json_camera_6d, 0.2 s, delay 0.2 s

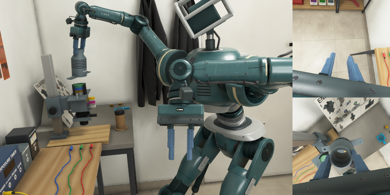R -340 -235 1421, -16 92 35, 34 -28 90, 49. L 82 139 678, -4 97 -23, -98 1 22, 32. Base. Camera 562, -7 -96 -27
{"right": {"position": [-0.340, -0.235, 1.421], "rotation": [-0.927, -0.263, 0.269, 0.341, -0.284, 0.896], "gripper": 0.049}, "left": {"position": [0.082, 0.139, 0.678], "rotation": [-0.217, -0.232, -0.948, -0.975, 0.010, 0.221], "gripper": 0.032}, "base": [0.000, 0.000, 0.000]}

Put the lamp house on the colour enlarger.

{"right": {"position": [-0.333, -0.227, 1.348], "rotation": [-0.993, -0.118, 0.027, 0.059, -0.279, 0.958], "gripper": 0.039}, "left": {"position": [0.082, 0.139, 0.678], "rotation": [-0.216, -0.233, -0.948, -0.975, 0.010, 0.220], "gripper": 0.032}, "base": [0.000, 0.000, 0.000]}
